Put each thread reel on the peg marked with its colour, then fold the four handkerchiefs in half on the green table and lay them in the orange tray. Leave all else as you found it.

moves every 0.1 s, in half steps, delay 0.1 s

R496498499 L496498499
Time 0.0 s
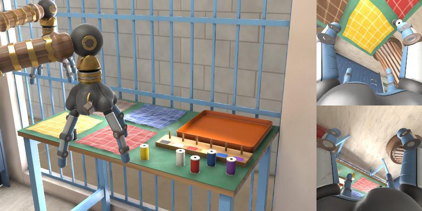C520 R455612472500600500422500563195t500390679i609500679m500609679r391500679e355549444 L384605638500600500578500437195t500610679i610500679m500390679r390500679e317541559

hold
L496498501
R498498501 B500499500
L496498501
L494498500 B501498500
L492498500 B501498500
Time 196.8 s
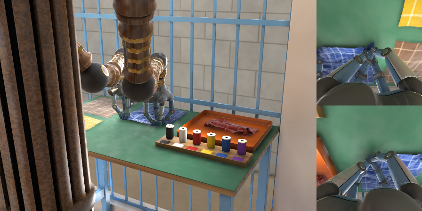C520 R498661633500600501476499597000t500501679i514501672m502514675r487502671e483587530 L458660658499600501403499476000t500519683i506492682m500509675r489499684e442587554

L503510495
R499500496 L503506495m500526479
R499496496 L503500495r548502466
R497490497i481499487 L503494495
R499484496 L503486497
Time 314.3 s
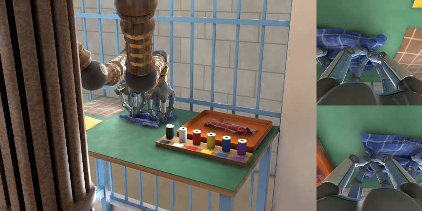C520 R501660643501600502476498597000t500495676i513507679m501514671r489503679e484582537 L466660663502600502403502476000t500499676i518498677m498486674r483500673e439586560

R502482499507500496500 L499480498507500496500
R502476499509500495500 L499478498509500495500
R502474499511500493500 L500476500509500495500
R501476498511500493500m499485490 L502474499511500493500
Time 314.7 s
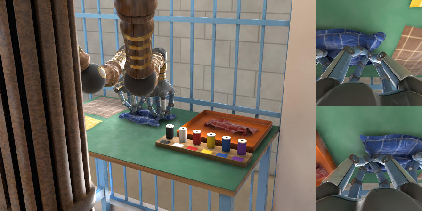C520 R501655643505600509476493597000t500495676i513507679m501514671r489503679e483585533 L467655664505599508403507476000t500499676i518498677m498486674r483500673e438588556

R502474499511500493500 L500474500511500493500
R502478499507500496500 L500480500507500496500
R502484499505500496500 L500486500506500498500
L499492498
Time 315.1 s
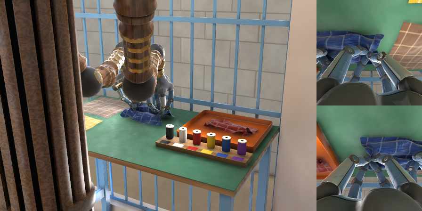C520 R501651644509599515475488596000t500495676i513507679m501514671r489503679e482587530 L467651665509598515403512477000t500499676i518498677m498486674r483500673e436590553

hold
hold
hold
L499498498
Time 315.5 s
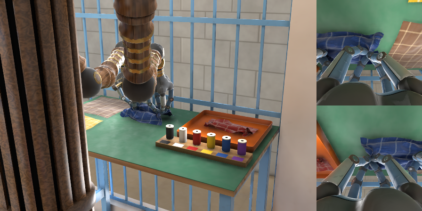C520 R501651644509598515475488596000t500495676i513507679m501514671r489503679e482587529 L467651665509598515403512477000t500499676i518498677m498486674r483500673e435590553

hold
hold
hold
hold
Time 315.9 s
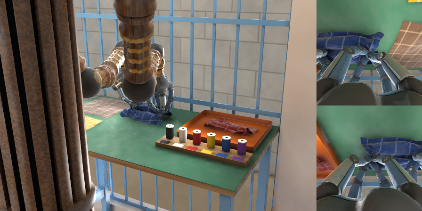C520 R501651644509598515475488596000t500495676i513507679m501514671r489503679e482587529 L467651665509598515403512477000t500499676i518498677m498486674r483500673e435590553

R502494499502500499500 L500494500501500498500
R502488501 L502488501
R505482503503500497500 L503482503504500499500
R507478504505500496500 L504478505506500498500
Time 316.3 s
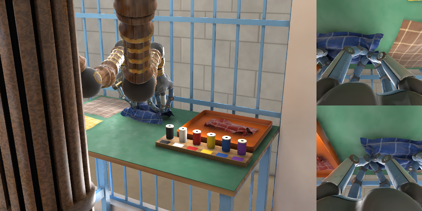C520 R502649645510598516475487596000t500495676i513507679m501514671r489503679e482588529 L468649665510598516404514477000t500499676i518498677m498486674r483500673e436590553

R508472506505502496500 L504472507505500496500
R508468508507502496500 L505468511507500496500
R509466510507500496500 L506466513507500496500e516492504
R511468509507500496500 L506468513507500496500
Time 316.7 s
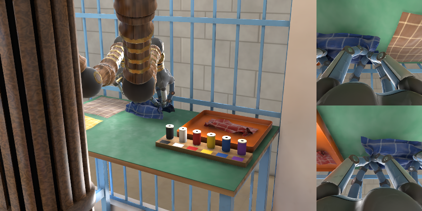C520 R504641648513597522475482595000t500495676i513508679m501514671r489503679e482588529 L469641669514597522404519478000t500499676i518498677m498486674r483500673e437590552

R514468513507500496500 L506470515507498496500
R515472517507500496500 L509470518507498496500
R516474521507500496500 L513474524507500496500
R519476524507500496500 L514478529508500498500
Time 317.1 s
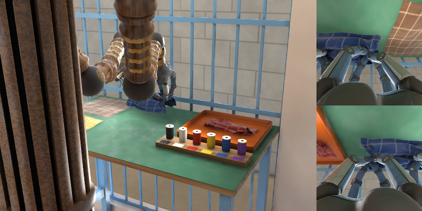C520 R507636652515595526474478594000t500495676i513508679m501514671r489503679e483587531 L471636673516595526405522479000t500499676i518498677m499486674r483500673e439588554

R522480529505500496500 L517480533508500498500
R525484532505502496500 L518482535507500496500
R524486529507502496500 L517486531507500496500
R520488521505500496500 L513488525e519482518
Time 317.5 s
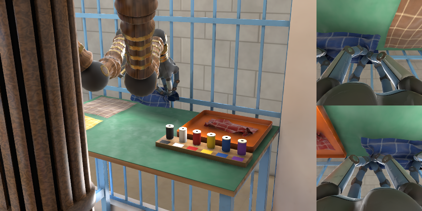C520 R511633659518594530474475593000t500495676i513508679m501514671r489503679e484584535 L476633680519594530405525480000t500499676i518498677m499485674r483500673e442585558

R514490515503500497500 L509488518504498499500e516484514
R511492509503500497500 L506492513504498499500e509490510
R507494504 L500496506504500499500e504494507
R506496498
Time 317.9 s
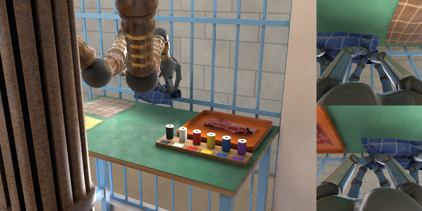C520 R513631662519593532473474593000t500495676i513508679m501514671r489503679e485582537 L478631684520593532406527481000t500499676i518498677m499485674r483500673e444583560

hold
hold
hold
hold
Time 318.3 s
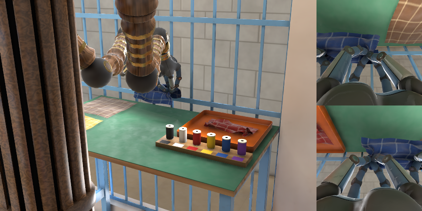C520 R513631662519593532473473592000t500496676i513508679m501514671r489503679e485582537 L478631684520593532406527481000t500499676i518498677m499485674r483500673e444583559

hold
hold
R504502499 L499504502
R506508500502502499500 L501508504502500499500
R509514504503502497500 L502512506504500499500
